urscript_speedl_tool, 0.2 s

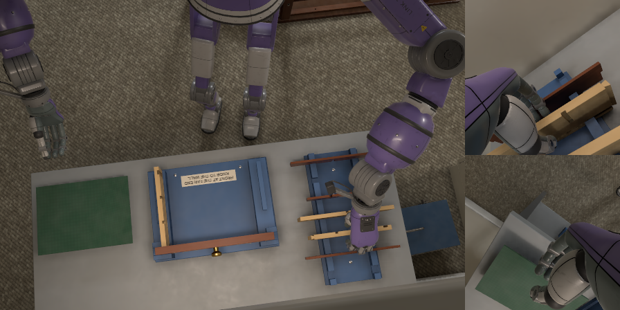R -461 1062 246, 12 27 -95, -4 96 27, 16, tips 15 31 124, 21 62 125, 4 63 125, -12 63 122. L 295 1138 55, 0 100 0, -13 0 99, 28, tips 15 -25 124, 21 -68 126, 4 -68 125, -13 -69 122. Base. Camera 1193, 0 98 22, 100 0 0

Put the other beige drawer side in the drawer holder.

speedl(in_tool([0.000, 0.000, 0.000, 0.00, 0.00, 0.00]), a=5) # right
rq_move(211) # right
set_thumb([0.000, 0.000, 0.000]) # right
set_index([0.000, 0.000, 0.000]) # right
set_middle([0.000, 0.000, 0.000]) # right
set_ring([0.000, 0.000, 0.000]) # right
speedl(in_tool([0.003, 0.001, 0.011, 0.00, 0.00, 0.00]), a=5) # left
rq_move(179) # left
set_thumb([0.000, 0.000, 0.000]) # left
set_index([0.000, 0.000, 0.000]) # left
set_middle([0.000, 0.000, 0.000]) # left
set_ring([0.000, 0.000, 0.000]) # left
set_base([0.000, 0.000, 0.00])
